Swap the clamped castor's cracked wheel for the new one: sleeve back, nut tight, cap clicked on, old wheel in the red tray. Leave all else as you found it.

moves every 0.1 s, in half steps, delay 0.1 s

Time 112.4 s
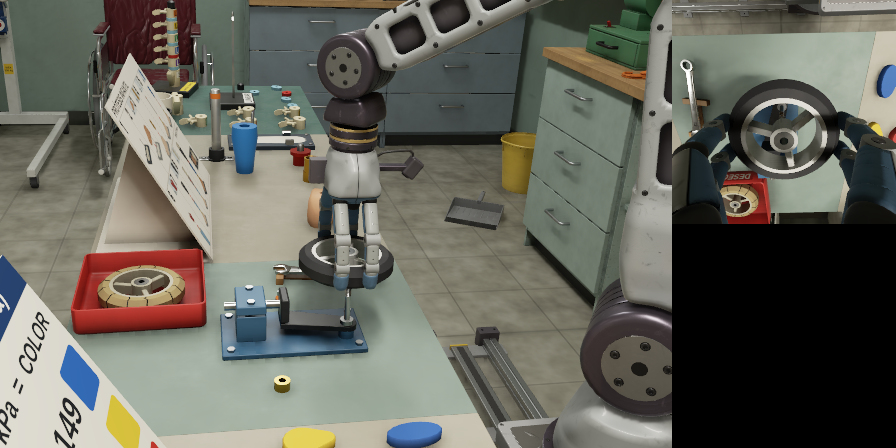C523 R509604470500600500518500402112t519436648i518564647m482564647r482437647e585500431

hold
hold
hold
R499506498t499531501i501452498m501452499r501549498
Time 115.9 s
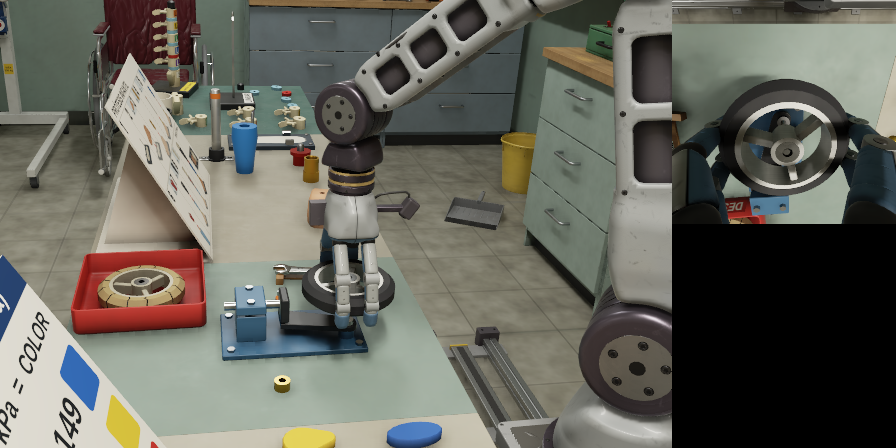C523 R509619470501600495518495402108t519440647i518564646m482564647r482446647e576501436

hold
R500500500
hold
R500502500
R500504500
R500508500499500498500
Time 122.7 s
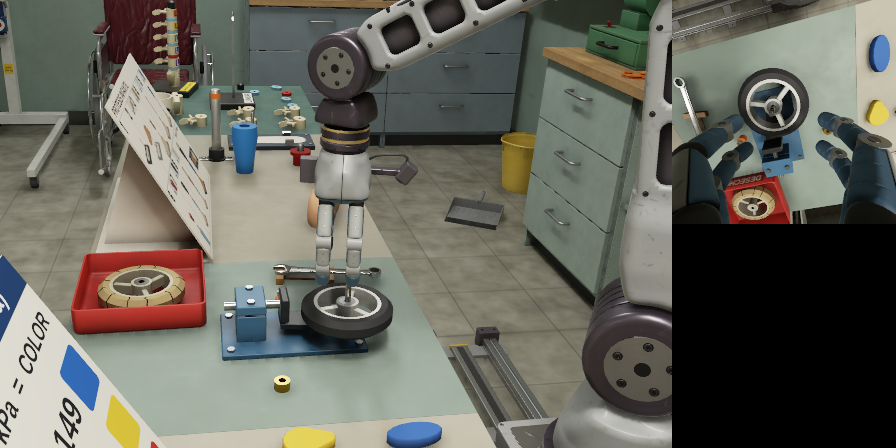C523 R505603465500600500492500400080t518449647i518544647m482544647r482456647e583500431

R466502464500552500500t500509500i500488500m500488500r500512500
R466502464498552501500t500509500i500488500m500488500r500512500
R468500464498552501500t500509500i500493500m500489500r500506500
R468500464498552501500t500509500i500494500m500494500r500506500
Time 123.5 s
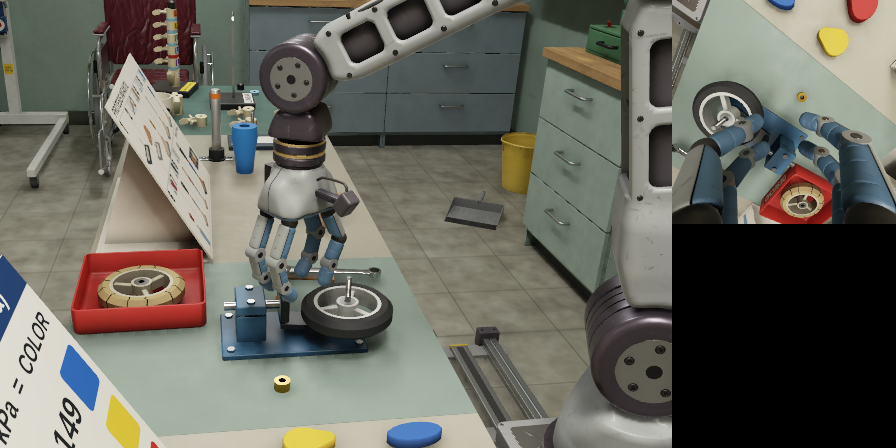C523 R492604451500600500428500431037t518472647i518525647m482524647r482475647e575501431

R481526480498532501500t500501500m500503500
R486530487500522500500
R493532490500514500500
R495534496
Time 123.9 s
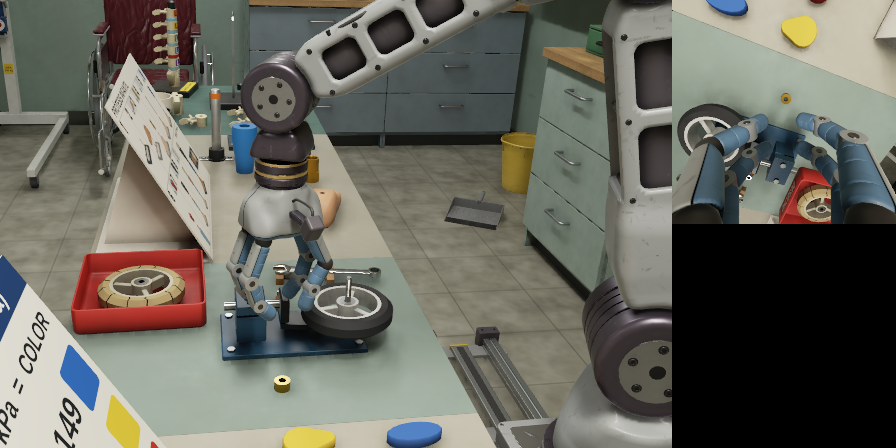C523 R488609447500600500413500450030t518476646i518522647m482522646r482478647e570502431

R499536498
R500536500
R500536500500502500500
R500536500
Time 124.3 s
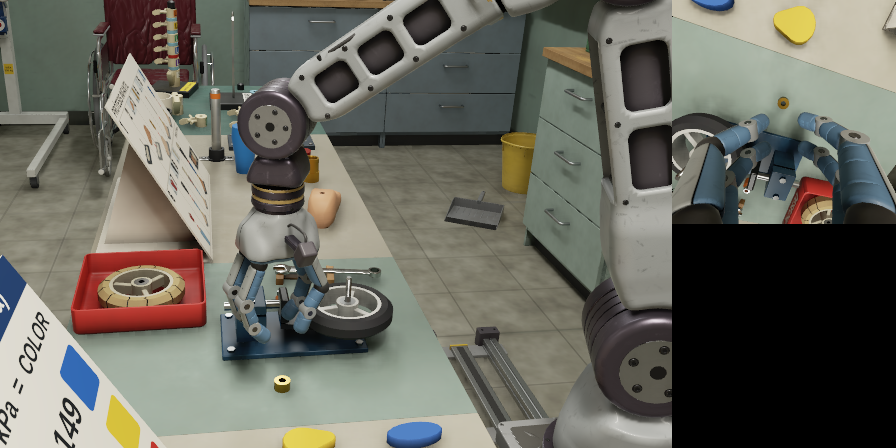C523 R487616446500600500412500452031t518477646i518523647m482524646r482477647e566503432

R500536500
R500534500
R500528500
R500514500
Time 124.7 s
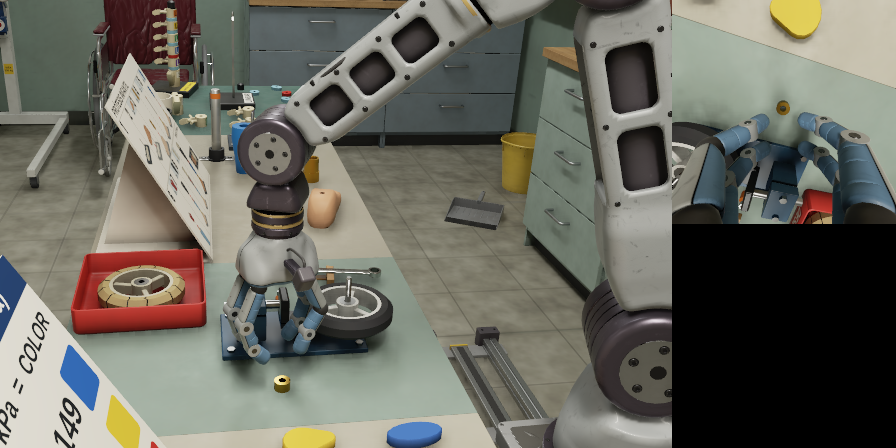C523 R487623446500600500412500453031t518477646i518523647m482524646r482476647e562504433

hold
hold
R500512500
R499526498
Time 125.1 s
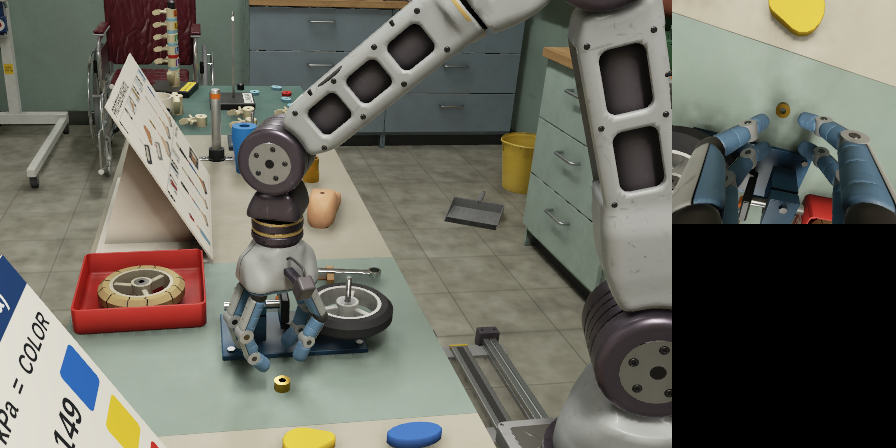C523 R487625446500600500412500453031t518477646i518523647m482524646r482476647e561505433

R499530498
R500526500t500501500i500498500m500499500r500502500
R501522502t500504500i500494500m500496500r500506500
R500522500t500504500
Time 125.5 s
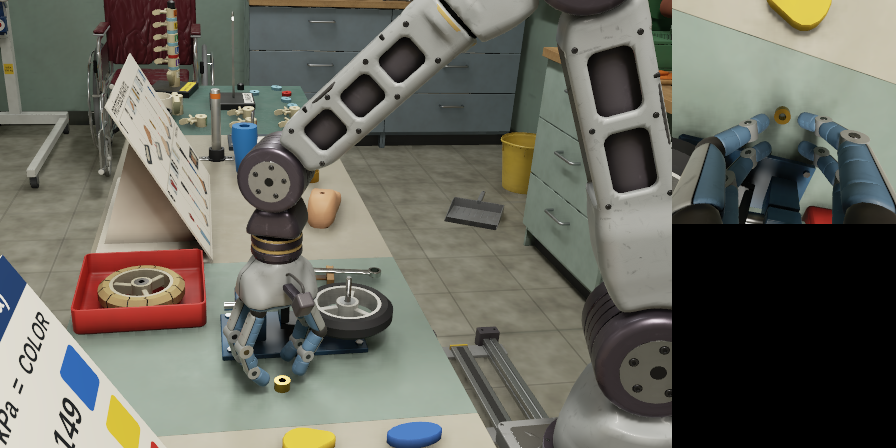C523 R487631446500600500412500453030t518477646i518523647m482524646r482477647e558506433

Rt500504501i500494500m500496501r500506500
Rt500504500i500494499m500496500r500506499
R500500500t500505500i500494500m500495500r500506500
Rt500506500i500495500m500494500r500505500
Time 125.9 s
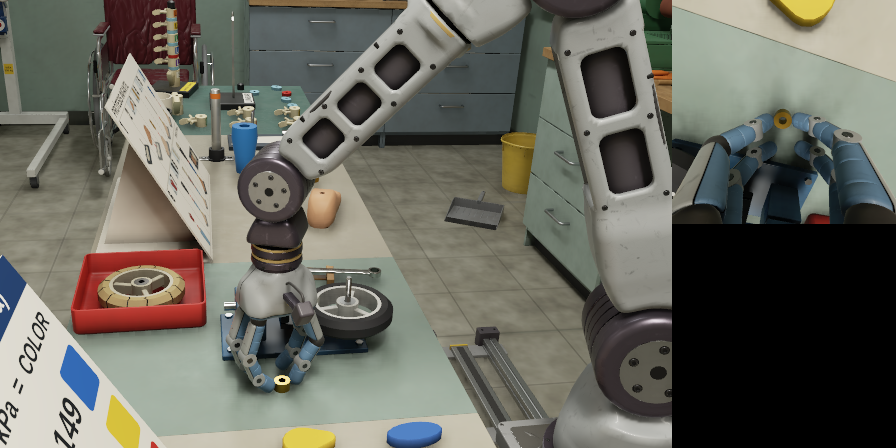C523 R487633446500600500412500453018t518482647i518516647m482519647r482484647e556506434

Rt500501500i500500499m500495500r500505500
Ri500500499m500495500r500505500
Rm500495500r500505500
Rt500500499m500495500r500505500
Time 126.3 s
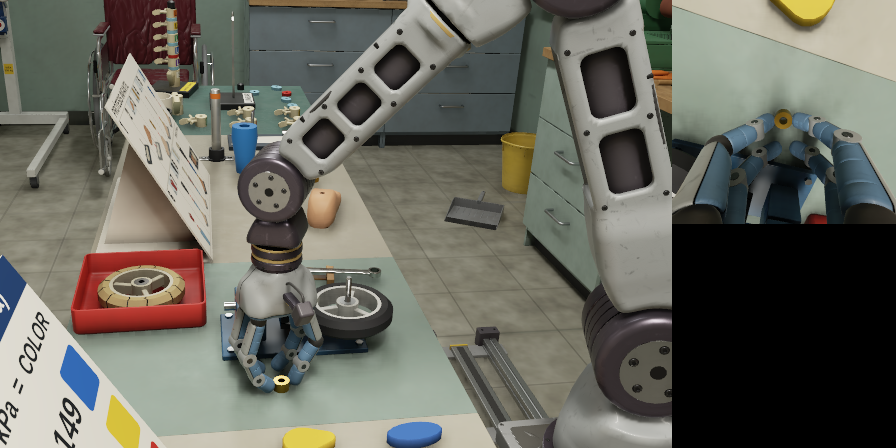C523 R487633446500600500412500453018t518483647i518517647m482513647r482490647e556506434

Rm500495500r500505500
Rm500495500
Rm500495500
Rt500506498i500492497m500493496r500507496
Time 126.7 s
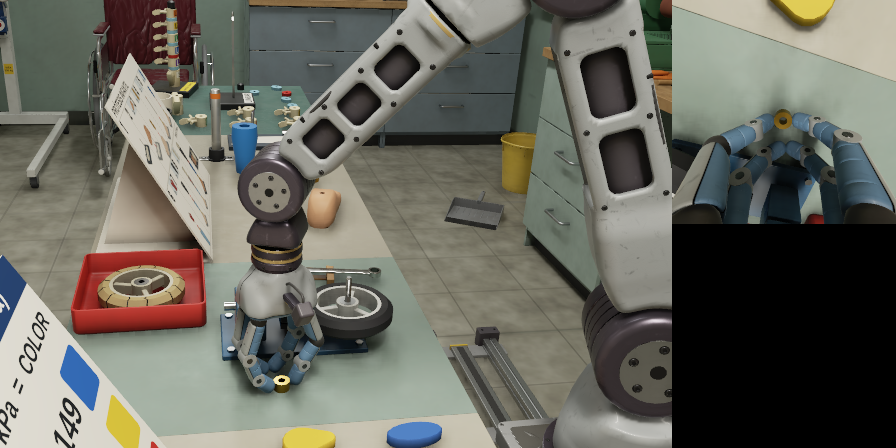C523 R487633446500600500412500453018t518482647i518516647m482508647r482494647e556506434

Rt500511496i500485494m500486492r500515492
R500494500t500514494i500480491m500481489r500520488
R500480500i500481492r500519490
R500458500t500513495
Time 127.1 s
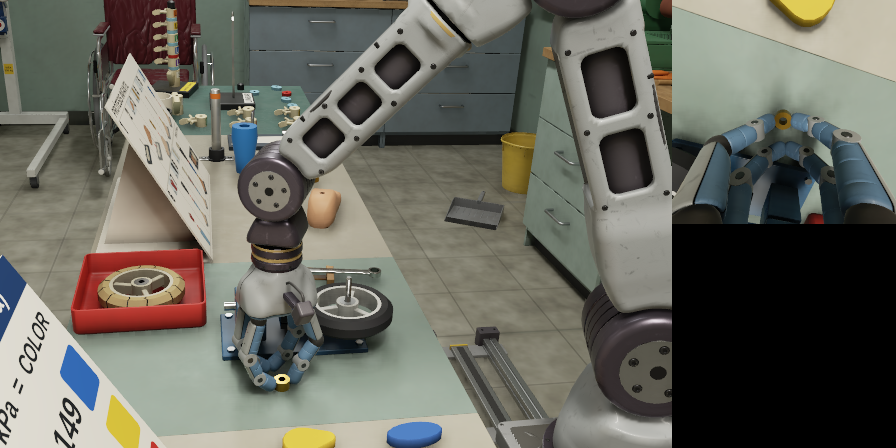C523 R488632446500600500412500453014t518485646i518515646m482507646r482496646e556506434

R500434500m500482491
R501414502
R504402503
R514406518
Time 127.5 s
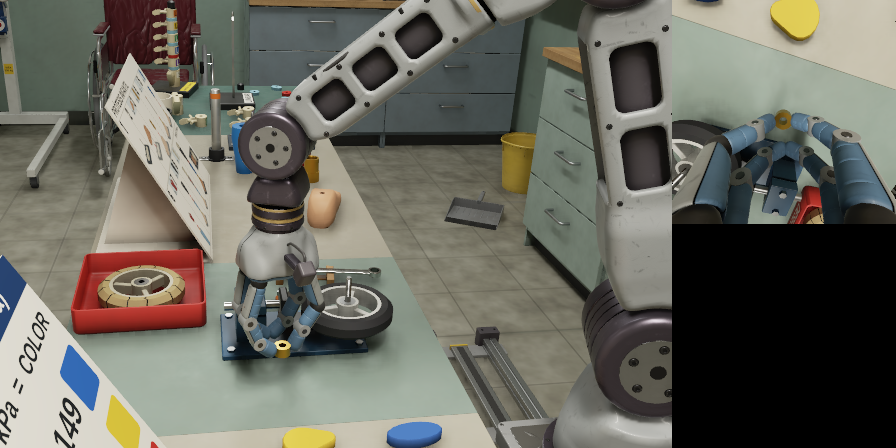C523 R488618446500600500412500453014t518485646i518515646m482507646r482496646e564504432

R531420543
R547446570
R561474588
R566494594
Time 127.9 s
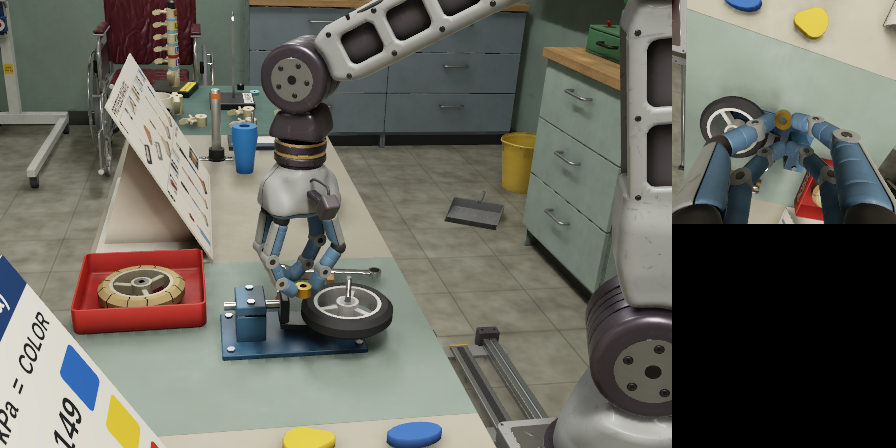C523 R494604456500600500412499453014t518485646i518515646m482507646r482496646e575501432

R564500591
R553506574
R534516550
R518518527
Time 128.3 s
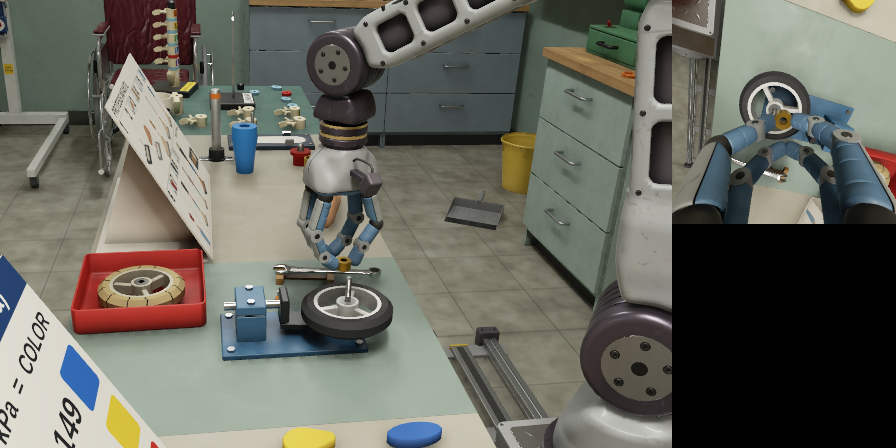C523 R505604471500600499412499453014t518485646i518515646m482507646r482496646e581501433

hold
hold
hold
hold
